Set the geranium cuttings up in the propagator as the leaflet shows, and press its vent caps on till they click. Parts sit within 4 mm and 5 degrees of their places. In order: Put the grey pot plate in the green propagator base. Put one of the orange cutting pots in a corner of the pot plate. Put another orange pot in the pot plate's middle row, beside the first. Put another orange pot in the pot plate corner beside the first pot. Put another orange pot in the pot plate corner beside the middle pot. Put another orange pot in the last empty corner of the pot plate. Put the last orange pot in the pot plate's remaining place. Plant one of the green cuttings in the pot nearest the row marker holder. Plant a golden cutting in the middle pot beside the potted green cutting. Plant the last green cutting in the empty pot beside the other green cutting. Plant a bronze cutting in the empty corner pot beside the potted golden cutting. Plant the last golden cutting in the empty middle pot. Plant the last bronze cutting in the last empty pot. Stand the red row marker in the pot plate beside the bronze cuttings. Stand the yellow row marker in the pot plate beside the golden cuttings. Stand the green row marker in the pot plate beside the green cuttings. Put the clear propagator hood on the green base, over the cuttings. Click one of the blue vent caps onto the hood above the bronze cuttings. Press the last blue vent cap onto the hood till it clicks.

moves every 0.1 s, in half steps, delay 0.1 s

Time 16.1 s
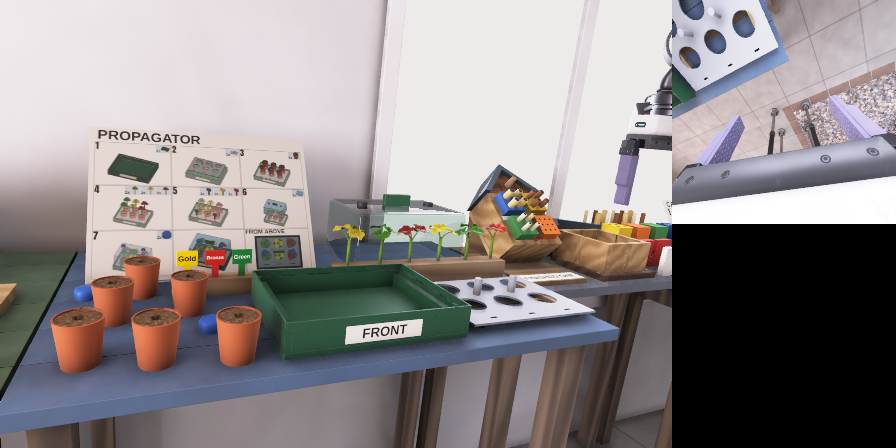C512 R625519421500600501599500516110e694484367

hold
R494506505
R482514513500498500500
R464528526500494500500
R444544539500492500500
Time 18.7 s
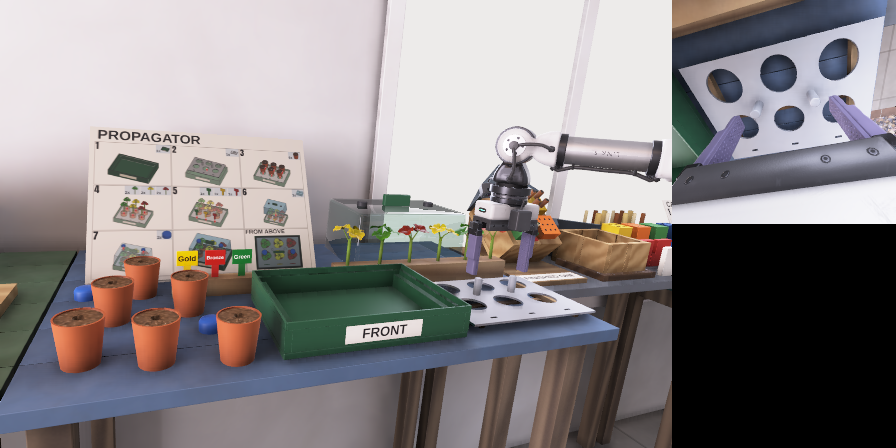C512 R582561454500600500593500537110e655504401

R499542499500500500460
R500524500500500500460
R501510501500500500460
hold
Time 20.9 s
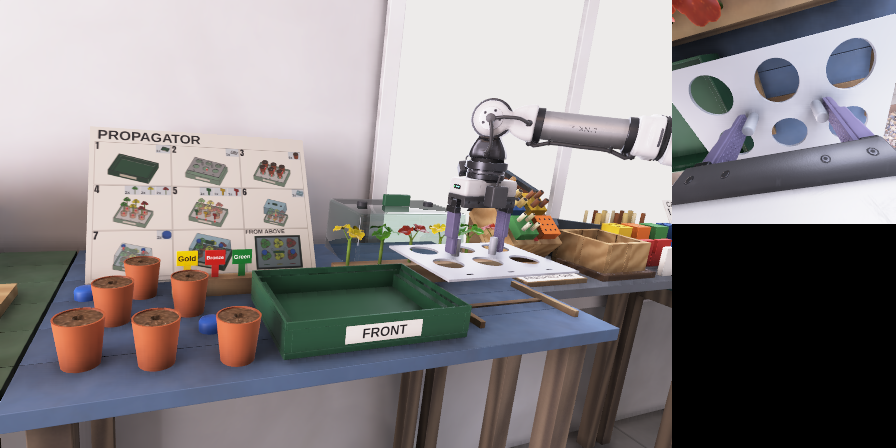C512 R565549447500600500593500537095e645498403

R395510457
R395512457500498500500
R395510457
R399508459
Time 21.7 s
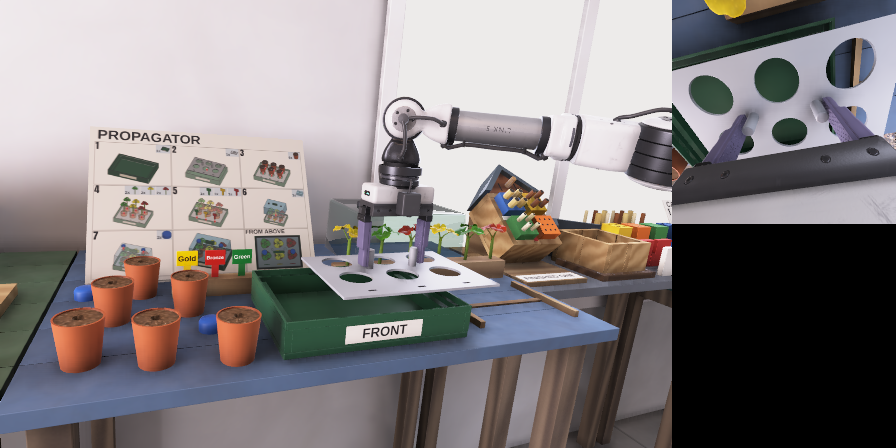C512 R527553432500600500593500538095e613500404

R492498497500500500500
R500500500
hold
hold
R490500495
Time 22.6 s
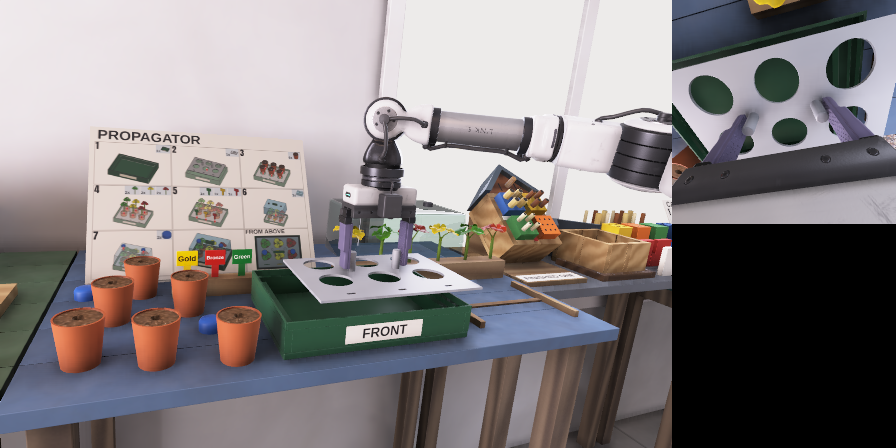C512 R518553429500600500593500538095e606501403

R460524485
R479526492
R493524495
R499514499
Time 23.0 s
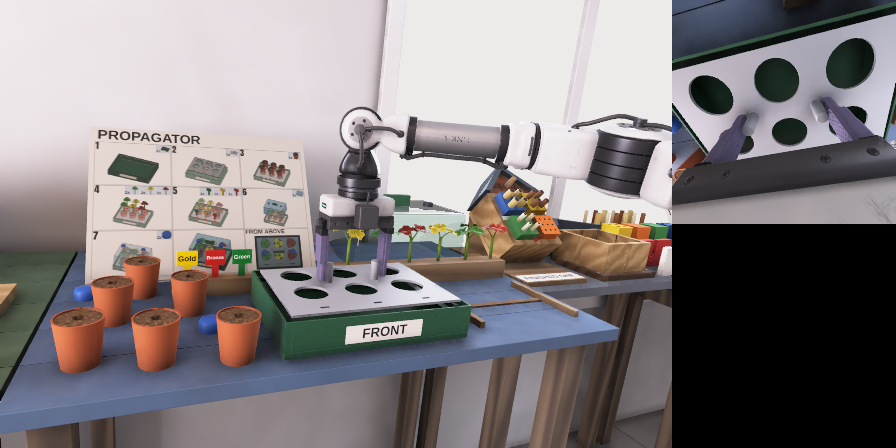C512 R511559426500600500593500538095e598504401

hold
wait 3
R501500499500502500500
R500502497
R501506499
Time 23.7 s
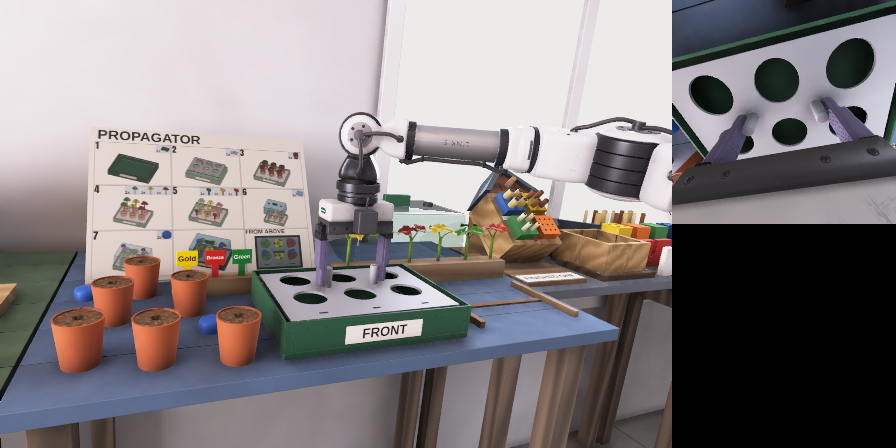C512 R511560426500600500593500537095e598504402

R500510500
R500510500
R500508500
R500508500
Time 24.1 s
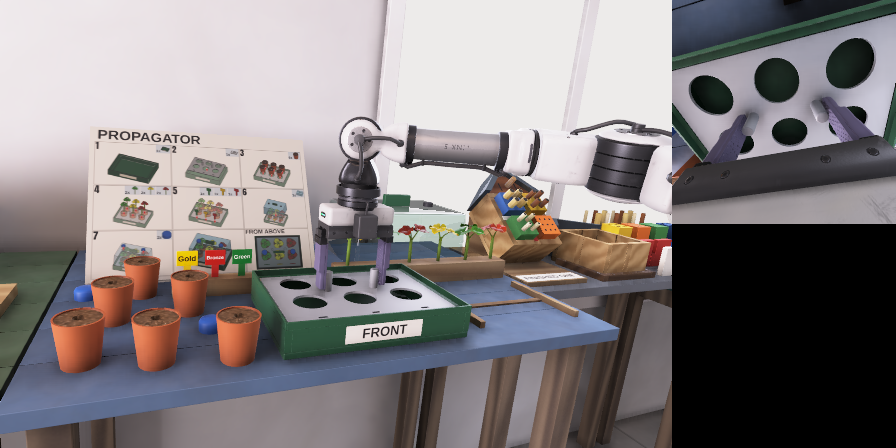C512 R511561426500600500593500537095e598505402

R500506500
R501504499
hold
R500500500
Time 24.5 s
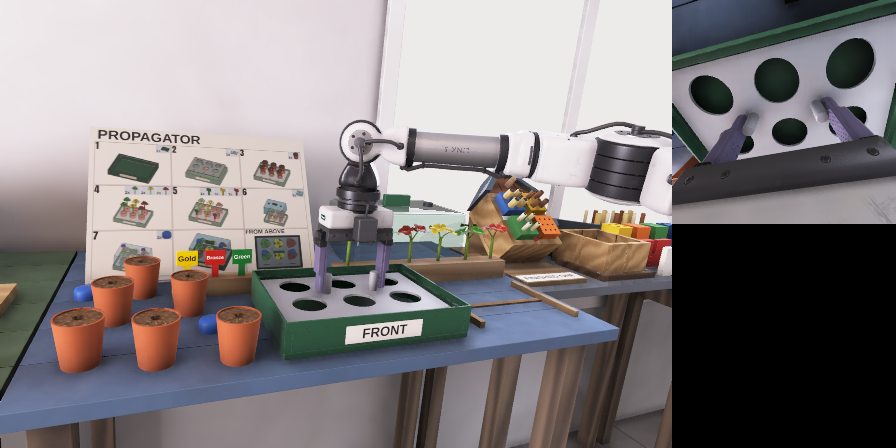C512 R511562426500600500593500537095e598506402

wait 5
R500500500501500499515
hold
hold
hold
hold
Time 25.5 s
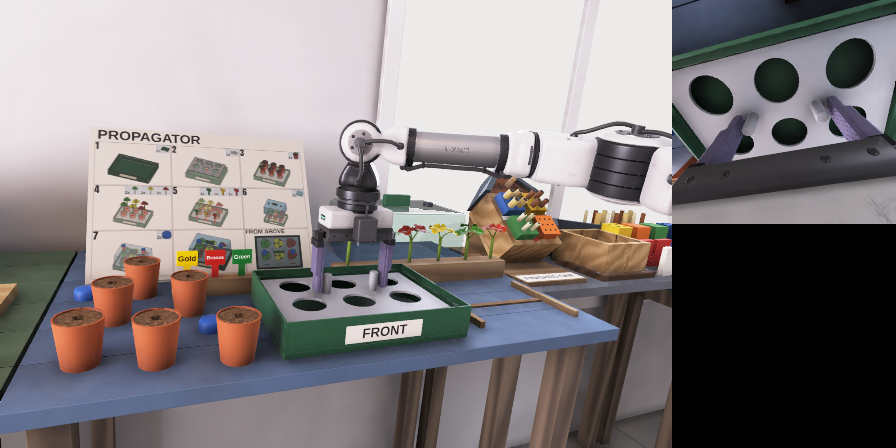C512 R511562426500600501593500537110e598506402

hold
R500496500
R500482500
R500460500499502501466
R497432497499510501500
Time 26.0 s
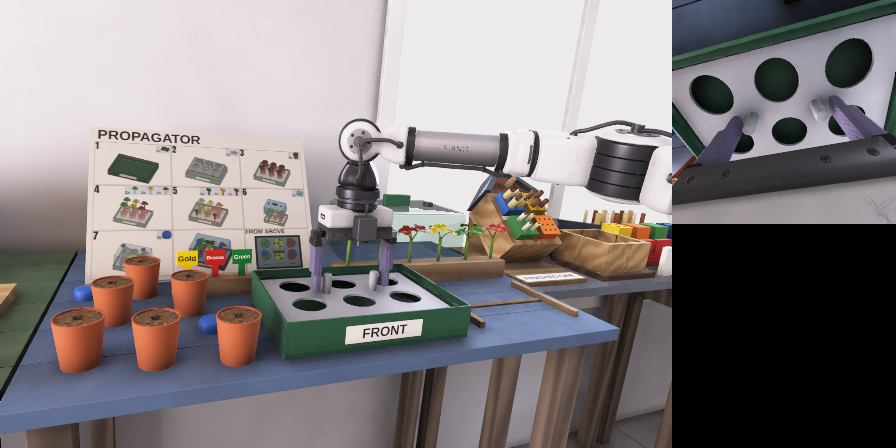C512 R511561426500600501593500537110e598505402

R489416491500520500500
R473420473500530500500
R459444456501536499500
R443478436501536499500
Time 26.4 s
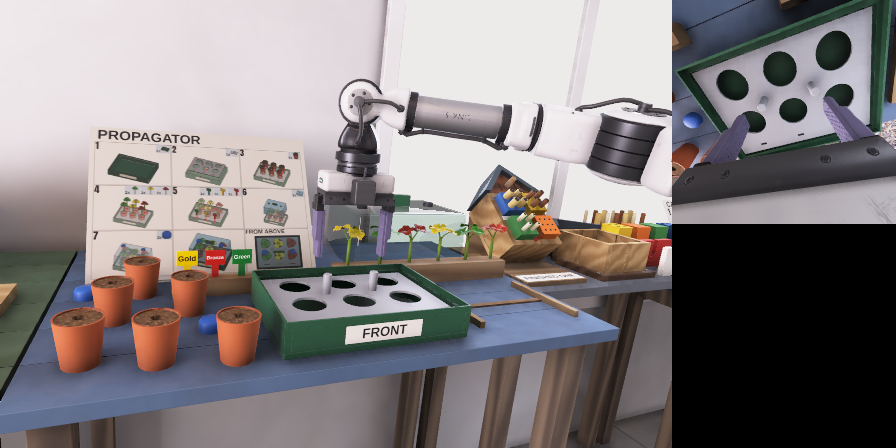C512 R508545423499600500597501522082e594497398

R432502424501534499500
R424520418499534499500
R424524418500532500500
R424526418500532500500
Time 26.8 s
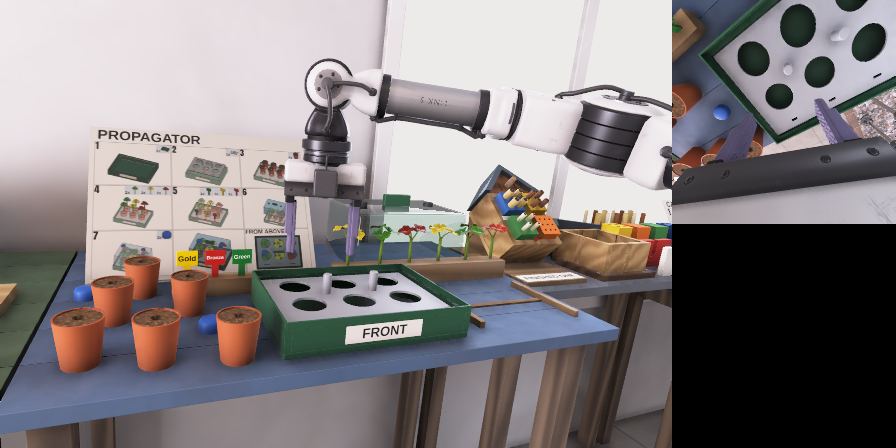C512 R496545410500600500600500501076e584497394

R427524418500532500500
R427524421500532500500
R433524428500528500500
R451518445501520501500
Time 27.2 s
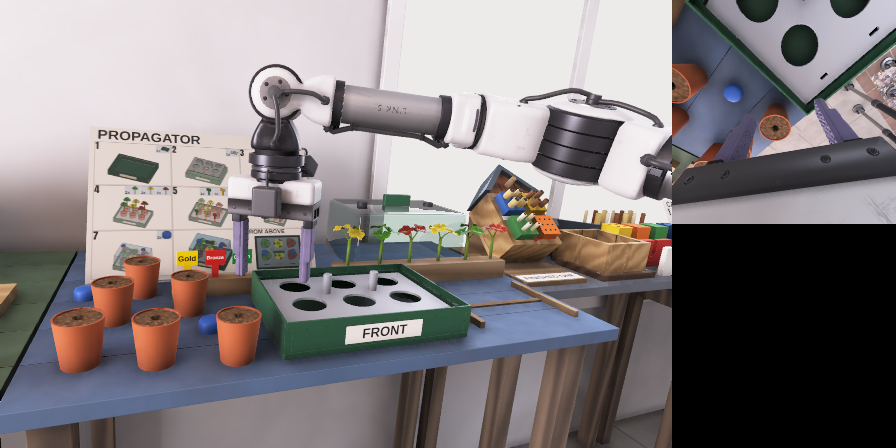C512 R481550393501600500598499479076e570499385

R469510466501512501500
R487504485500506500500
hold
R500500500500500500500
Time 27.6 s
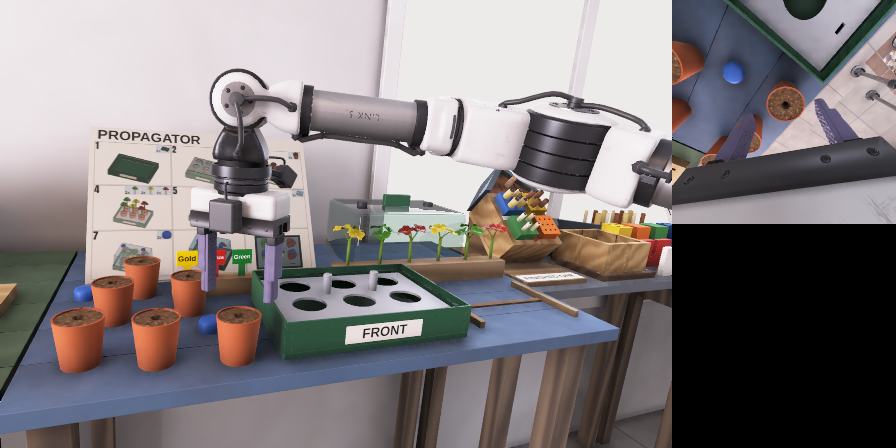C512 R473552385500600500595500468076e563501379

hold
hold
hold
R501512499
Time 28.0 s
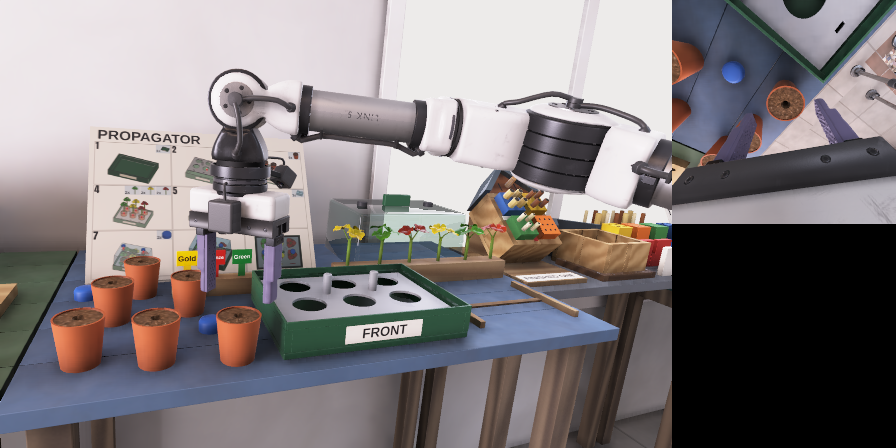C512 R473552385500600500595500468076e563501379

R503524497
R503538497
R501544499
R501542499
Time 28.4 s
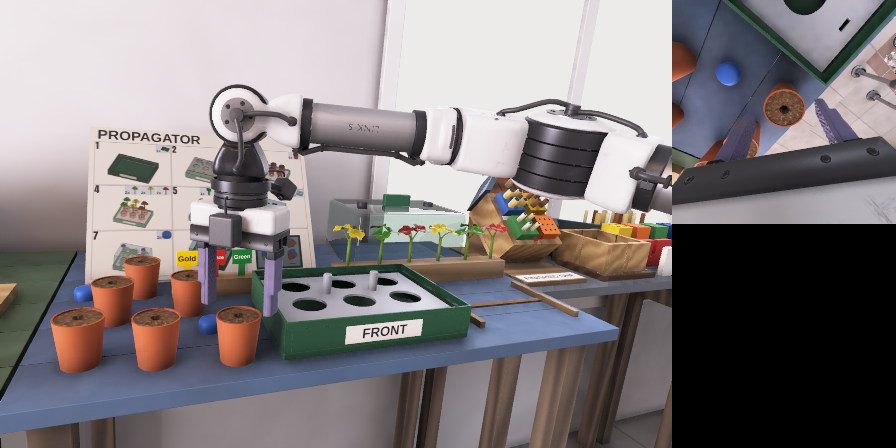C512 R474557385500600500595500468076e564503380

R500532500500500500460
R500520500500500500460
R500510500500500500460
hold
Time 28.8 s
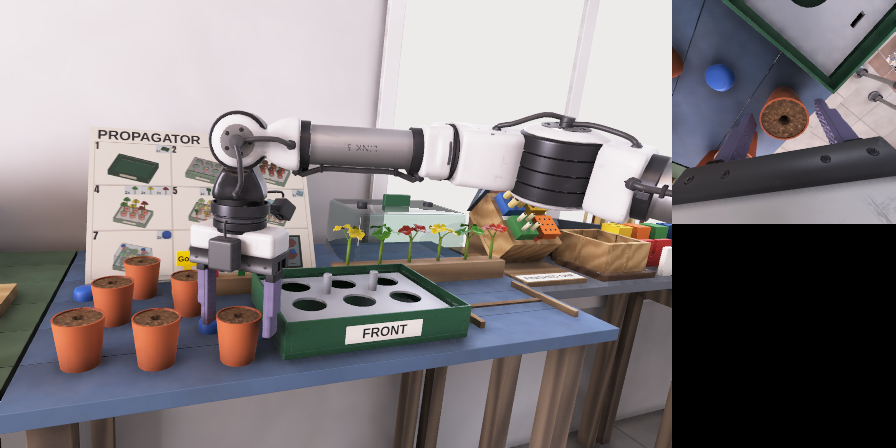C512 R474563385500600500595500468076e564506381

hold
R500498500500500500460
R500500500500500500490
R500500500500500500490
R500500500500500500490
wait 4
R500484500
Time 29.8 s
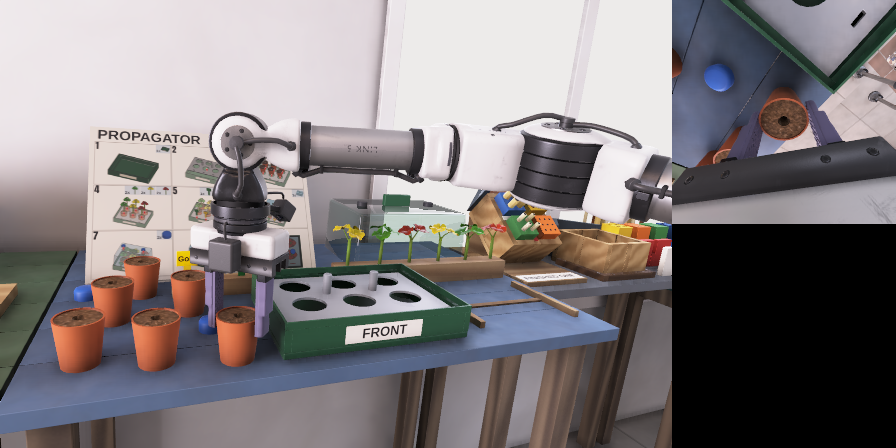C512 R474563385500600500595500468055e564506381

R501464501
R511432509
R524412518
R548410533
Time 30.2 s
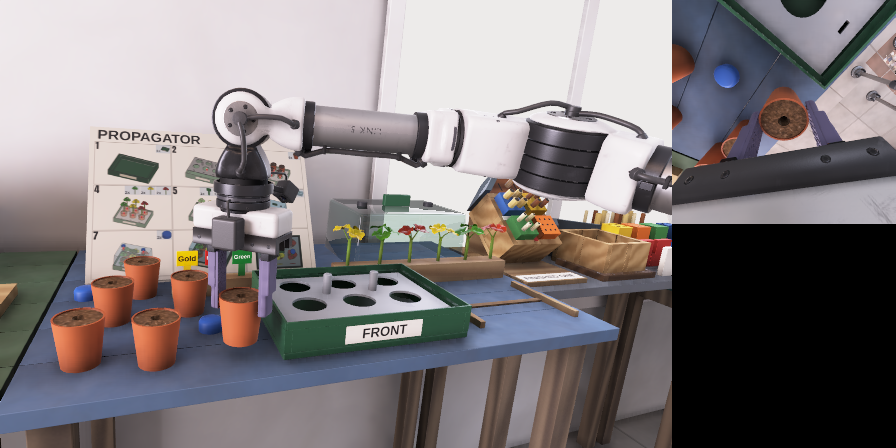C512 R475554386500600500595500468055e564503381

R570428545
R586456558
R594478564
R597492567
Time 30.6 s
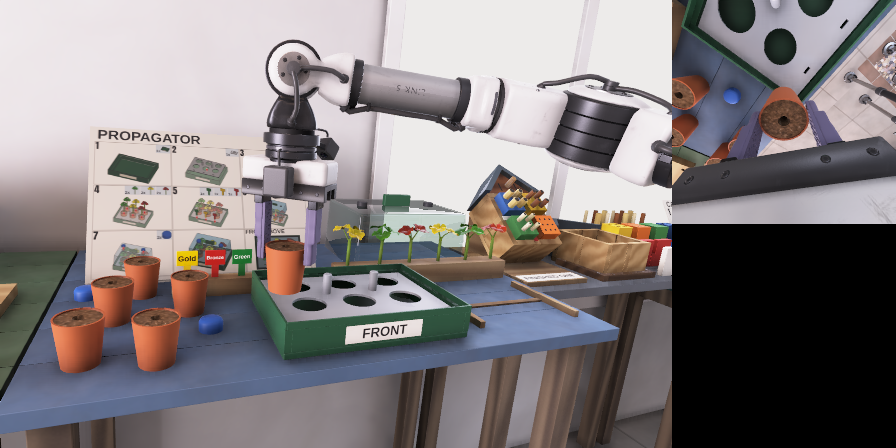C512 R489542395500600501595500468055e577495388

R599496567
R598498565
R598498565
R598498565
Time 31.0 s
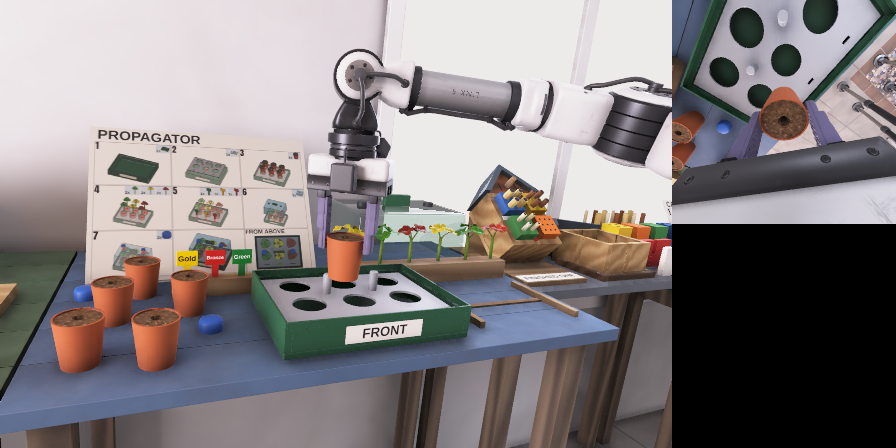C512 R509541408500600501595500468055e596493398

R595502565
R591518561
R580538554
R554560537
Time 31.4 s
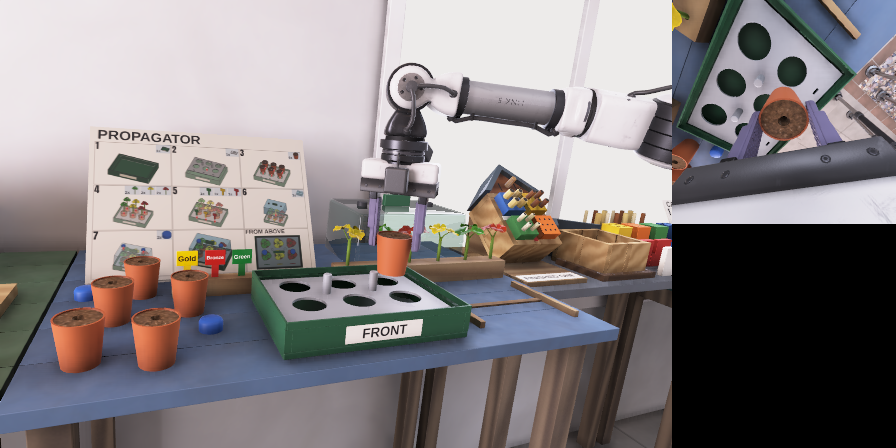C512 R528543421501600501595500468055e614493403

R527572519500500500500
R508564503
R503542500
R500518500
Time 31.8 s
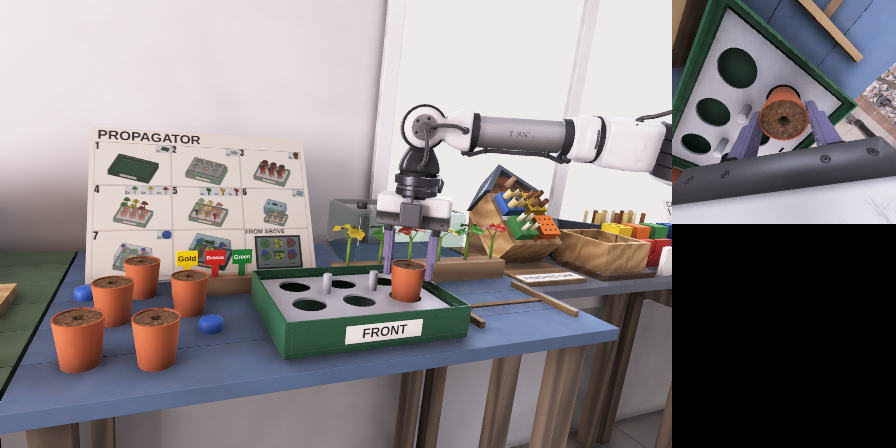C512 R534556425501600500595499469055e622499405

R500506500
hold
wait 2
R500504500
R500510500
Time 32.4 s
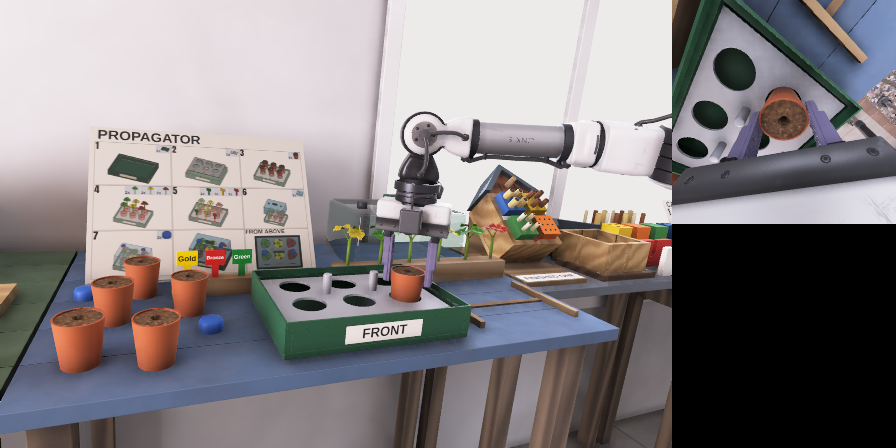C512 R534558425501600500595500468055e622500405

R501514499
R501514499
hold
R500504500500500500511
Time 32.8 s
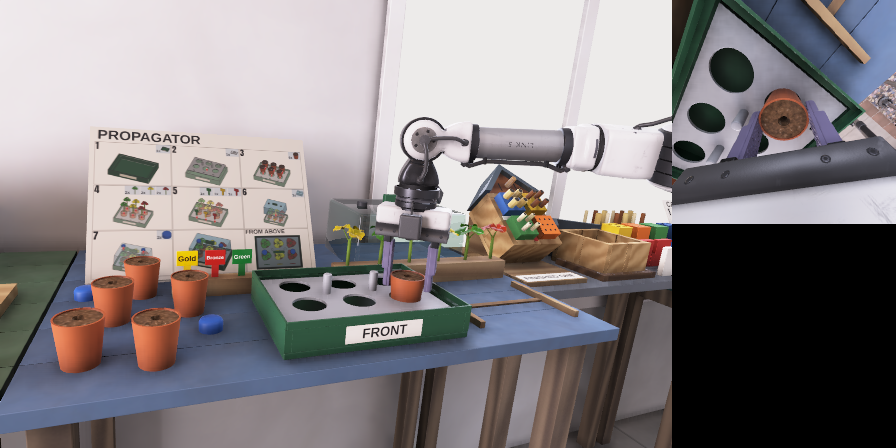C512 R534560424501600501595499468055e622501406

hold
hold
R500500500
R500498500
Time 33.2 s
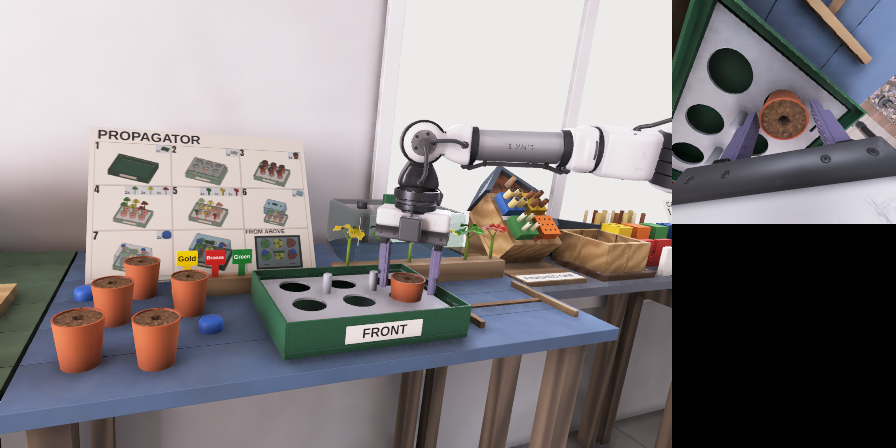C512 R534561424501600501595499468066e622502406

R500486500
R500468500500498500510
R497440497500494500500
R491420490500488500500
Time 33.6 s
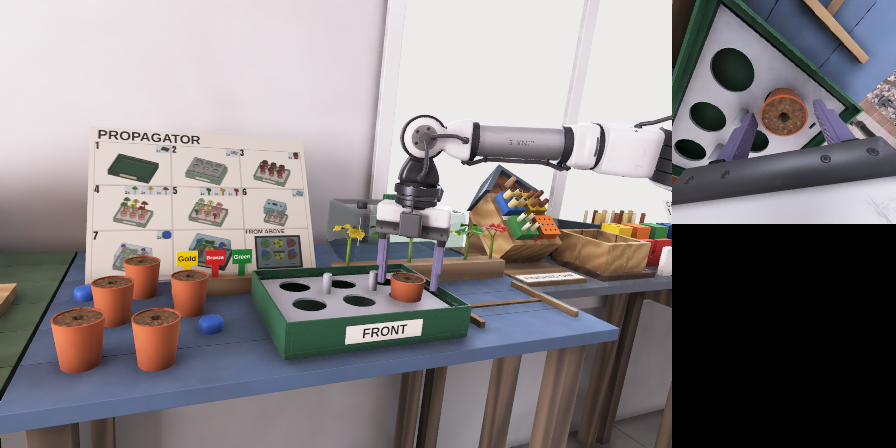C512 R534558424501600501595500469076e622500405

R474420464500480500500
R458440438500474500500
R444474419500474500500
R440500414500476500500
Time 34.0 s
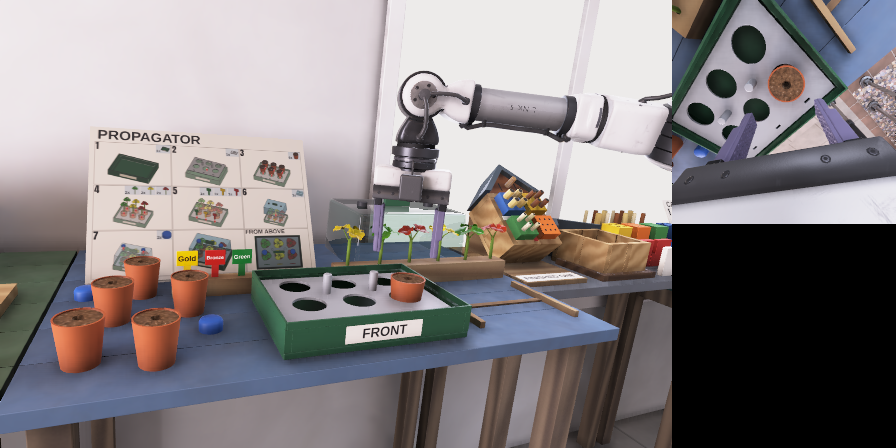C512 R529543418500600501598500481076e618494403

R439518410500480500500
R439520410499480501500e441500488
R439520410499480501500
R439518410500480500500
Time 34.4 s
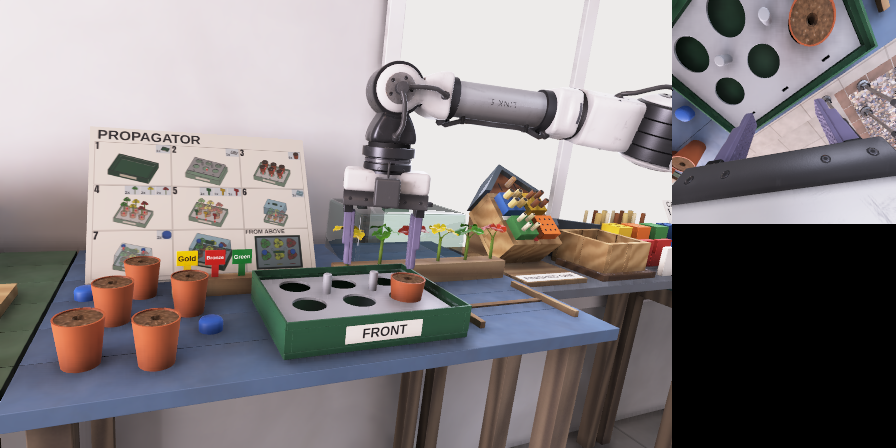C512 R517545400500600501600500496076e607493402

R439522407500480500500
R439520410500480500500
R441520413499480501500
R444518419499482501500
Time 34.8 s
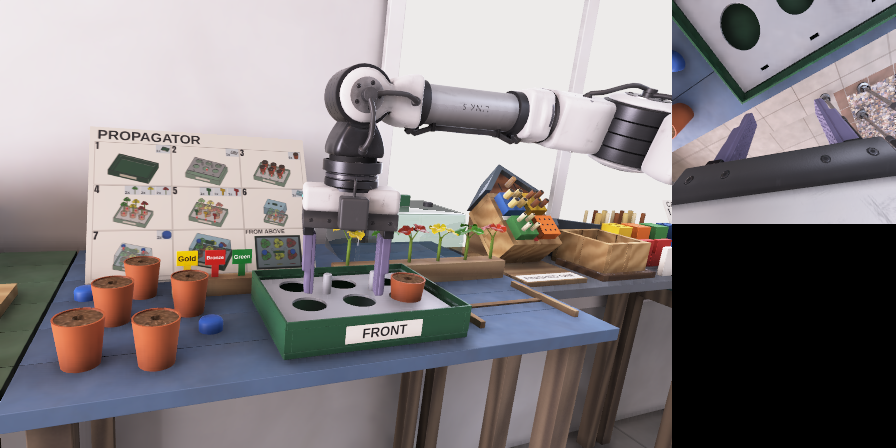C512 R504549382500600501599500510076e593495398

R457514437499486501500
R471508459500492500500
R487504482500496500500
hold
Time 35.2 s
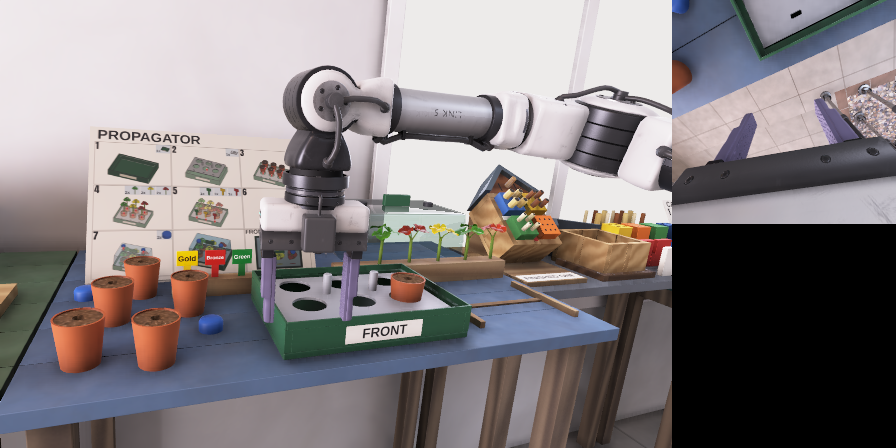C512 R495552369500600500598500520076e583497393

R500500500
hold
hold
B501502500
B503507500
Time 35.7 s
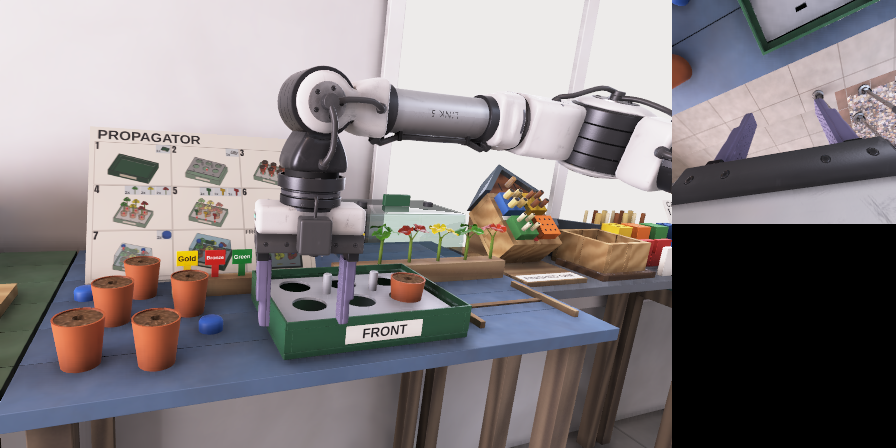C512 R495552368500600500598500521076e582497392

B506514500
B509523499
B512530499
B515536499
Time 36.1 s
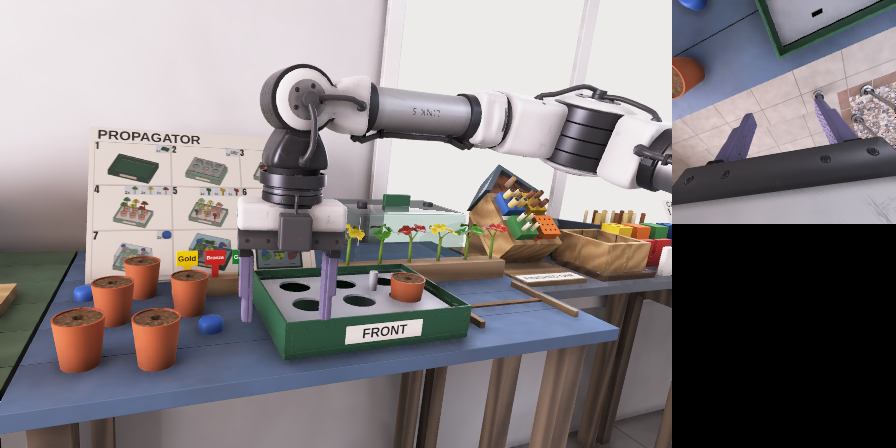C512 R488552370500600500598500520076e577497394

B517539499
B518541499
B518542499
B517541499
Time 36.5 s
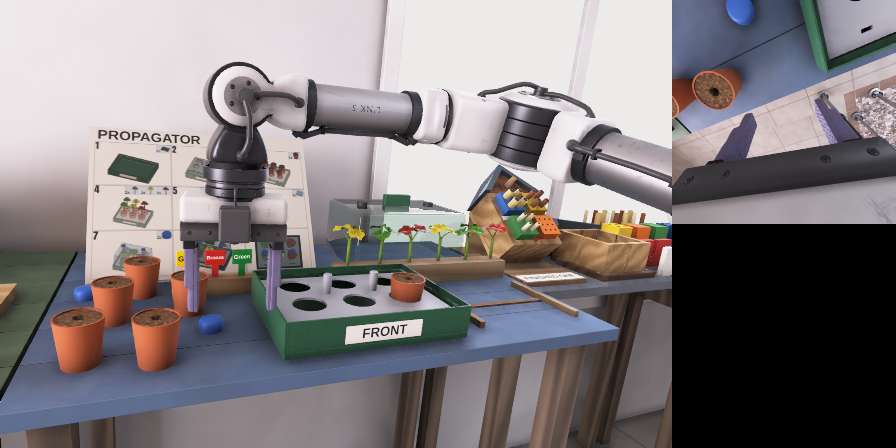C512 R470552375500600500598500520076e557497399

B516539499
B514534499
B512529499
B509522500
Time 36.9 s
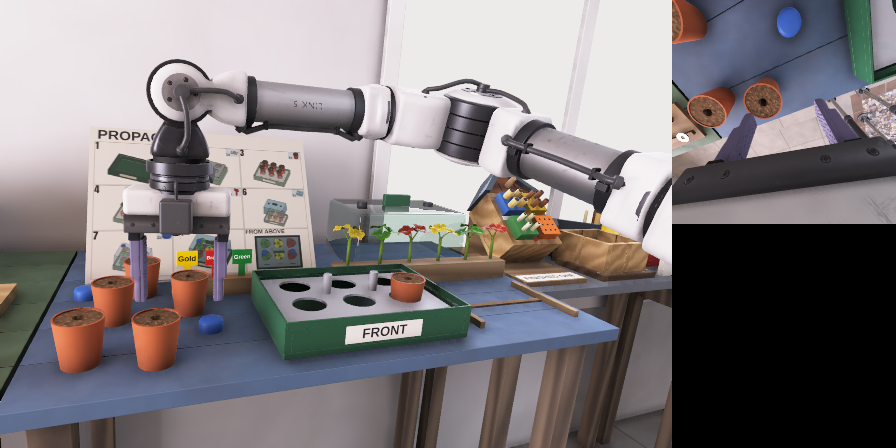C512 R456552379500600500598500520076e545497402

B506514500
hold
hold
hold
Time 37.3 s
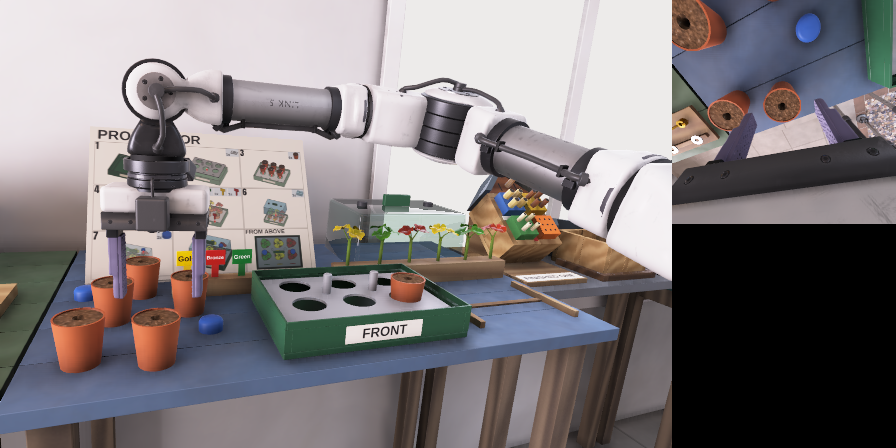C512 R451552380500600500598500520076e538497404

hold
hold
hold
hold
R496510496
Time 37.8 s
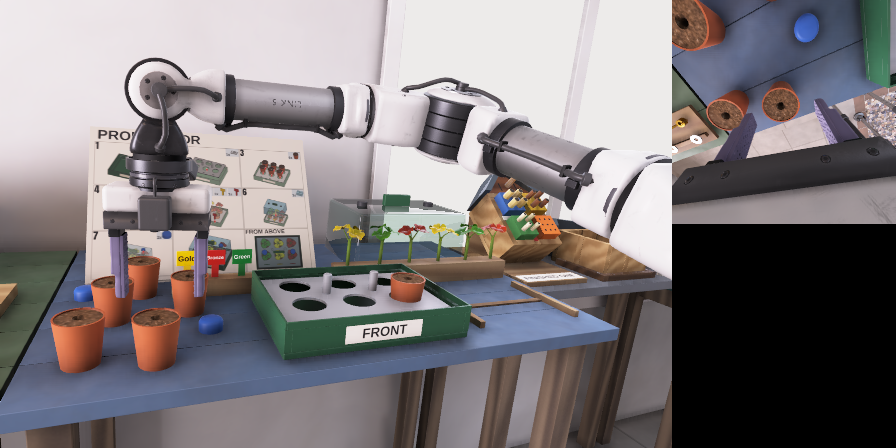C512 R451552380500600500598500520076e539497404

R491520492500498500500
R492538494
R497548497
R501548499
